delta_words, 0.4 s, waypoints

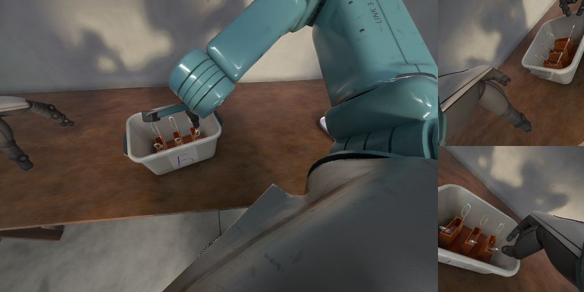R -67 296 305, -7 99 11, -15 -11 98, 5, tips 15 32 125, 16 61 125, 6 44 74. L -376 253 196, 0 100 0, -7 0 -100, 96, tips 15 12 123, 21 -106 124, 4 -106 125. Base. Head -40 54. Camera 490, 0 81 58, 100 0 0

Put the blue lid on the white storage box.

R up 3 away 1 tipaway 0 open 4t500494501i499508502m500500500 L right 0 tipaway 0 B500500500
